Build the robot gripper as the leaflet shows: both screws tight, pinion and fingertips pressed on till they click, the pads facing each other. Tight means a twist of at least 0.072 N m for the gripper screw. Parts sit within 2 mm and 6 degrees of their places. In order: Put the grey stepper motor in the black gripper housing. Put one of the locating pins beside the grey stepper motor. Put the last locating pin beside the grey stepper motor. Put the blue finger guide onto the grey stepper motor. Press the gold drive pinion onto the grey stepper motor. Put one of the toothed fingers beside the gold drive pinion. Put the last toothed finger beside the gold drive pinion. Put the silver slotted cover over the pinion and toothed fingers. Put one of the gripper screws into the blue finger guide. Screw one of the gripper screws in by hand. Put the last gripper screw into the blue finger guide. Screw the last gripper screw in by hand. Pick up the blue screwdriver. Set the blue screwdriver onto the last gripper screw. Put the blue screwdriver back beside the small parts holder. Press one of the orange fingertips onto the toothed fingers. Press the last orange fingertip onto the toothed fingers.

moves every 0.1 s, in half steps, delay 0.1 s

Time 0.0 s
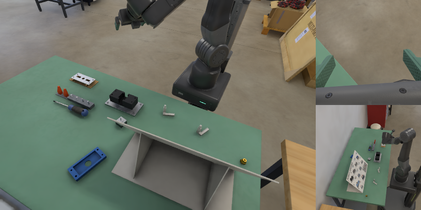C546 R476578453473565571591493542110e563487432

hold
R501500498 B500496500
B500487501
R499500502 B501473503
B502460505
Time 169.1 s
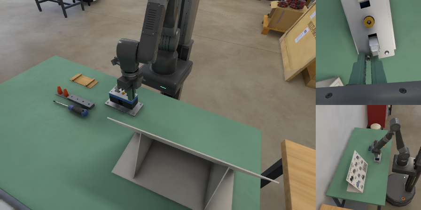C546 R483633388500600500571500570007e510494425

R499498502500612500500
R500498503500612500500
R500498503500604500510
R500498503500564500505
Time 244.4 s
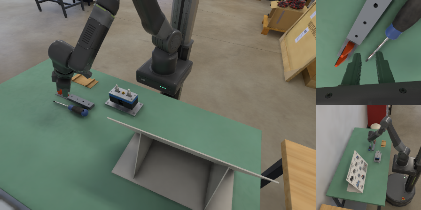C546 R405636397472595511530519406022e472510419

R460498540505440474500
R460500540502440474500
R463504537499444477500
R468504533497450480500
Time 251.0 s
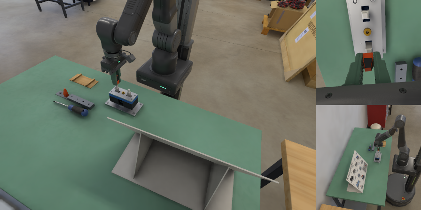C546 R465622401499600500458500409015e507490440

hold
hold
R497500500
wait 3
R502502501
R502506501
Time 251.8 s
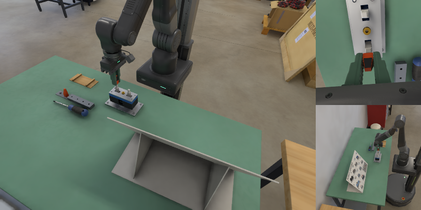C546 R465622401499600500458500409015e507490439

R502508501
R500510500
R500510500
R502510501
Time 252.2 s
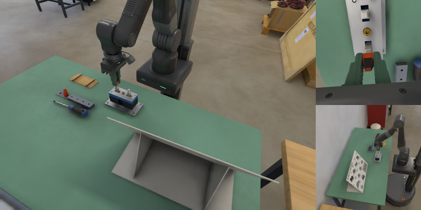C546 R465624401499600500458500409015e506491437

R502508501
R502510501
R500512500
R500512500
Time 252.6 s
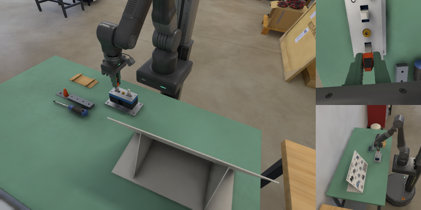C546 R465626401499600500458500409015e505491436

R502512501498502499500
R502514501
R502514501500500500500
hold
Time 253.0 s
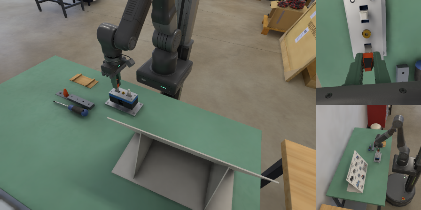C546 R465627401500600500457499410015e504492435

hold
hold
R500502500500500500510
R500502500500500500507
hold
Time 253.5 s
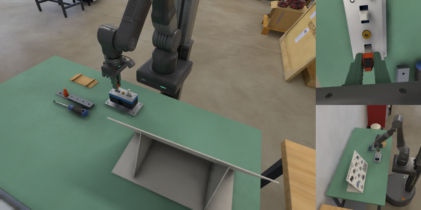C546 R465627401499600500458499409016e504492435

hold
hold
hold
hold
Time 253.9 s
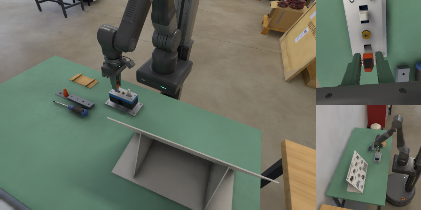C546 R465628401499600500458500409022e504492434

hold
R502488501
R502474501
R502454501
R496438502500496500500
R466444505500476500500
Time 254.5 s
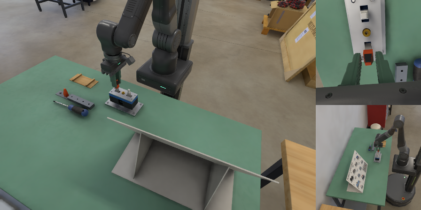C546 R465620401499600500458499409022e509489442

R432462507501456498500
R412480508501444498500
R410492508500440500500
R410502508502438501500
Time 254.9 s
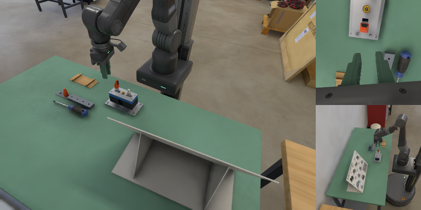C546 R450613402500600499490499400022e502490442

R410506508502438501500
R410512508502438501500
R410514508499438502500
R411520509499438502500
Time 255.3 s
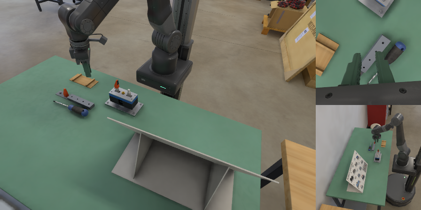C546 R430615404500600500536500407022e489495436

R410526511502438501500
R410536508502438501500
R412546508499440502500
R425556507499448502500
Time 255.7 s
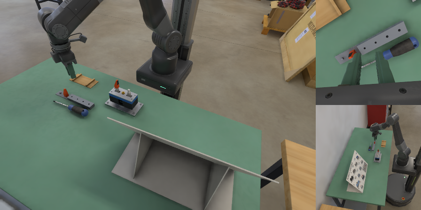C546 R410622406501600500574500433022e473504431

R441560506500458503500
R462558504500472503500
R480550503499484502500
R493536502
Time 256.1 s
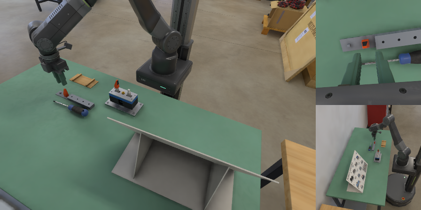C546 R399635407500600500589500455022e462512427

R500520500500498500500
R504508501
hold
hold
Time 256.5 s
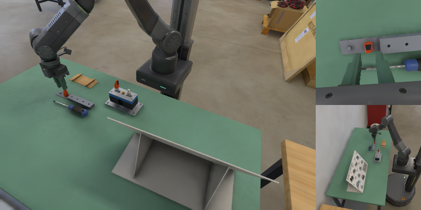C546 R398639407501600500590499457022e460514426

R502498501
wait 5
R504498501
R506498499
hold
hold
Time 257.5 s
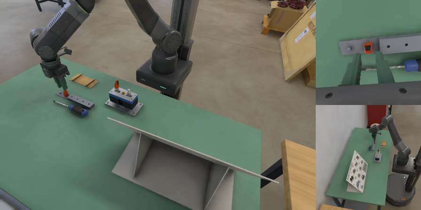C546 R398639407500600500590499457022e460514426

hold
R502502501499498502500
R502510501
R502522501
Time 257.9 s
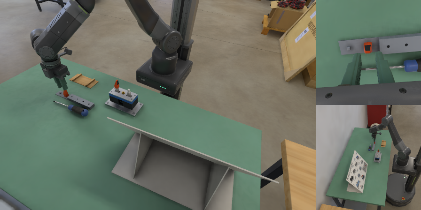C546 R398640407500600499591500458022e460514426

R503530502
R503534502
R502534501
R503530500
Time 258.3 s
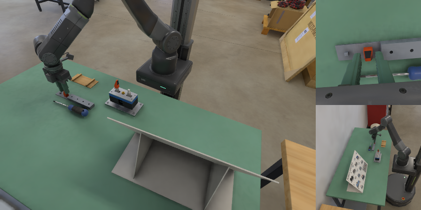C546 R398648407500600499591500458022e456518424

R503522500
R504514501
R503508502
hold
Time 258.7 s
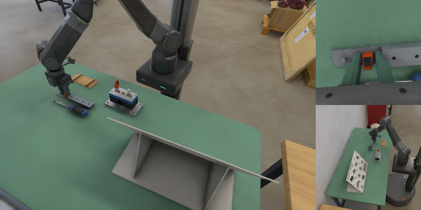C546 R398651407500600499591500458022e455520423

hold
R502498501500498500478
hold
hold
R503498500
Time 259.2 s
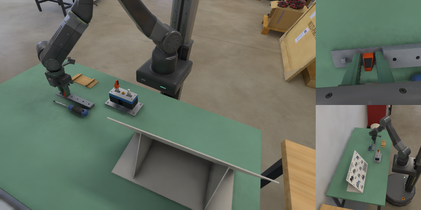C546 R398652407500600499591500458022e454521423

hold
hold
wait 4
R502488501
R502476501
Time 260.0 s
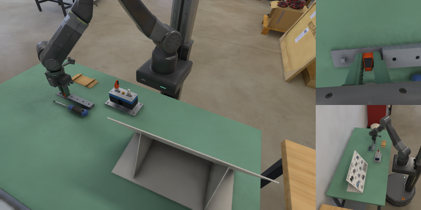C546 R398651407500600499591500458015e455520423

R504454501
R510436500500496500500
R524416498500488500500
R539408494500480500500
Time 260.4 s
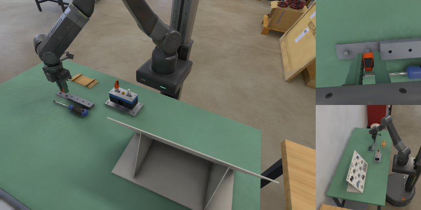C546 R399640407500600499592500461015e462512427

R558408493502472501500
R572416491501462498500
R584428487501454498500
R592440486500450500500
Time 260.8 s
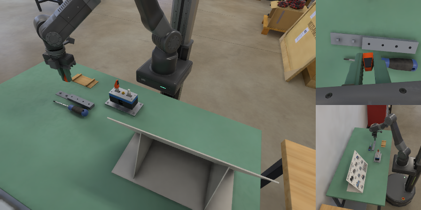C546 R412622405500600500599500484015e479500432

R601452487500446500500
R604460487498444499500
R608470485500442497500
R609480483501440498500
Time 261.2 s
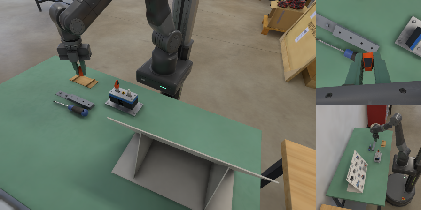C546 R434612401500600499597501524015e496492439

R609488483500440500500
R609496483498440499500
R608504485498440499500
R605514485498442499500
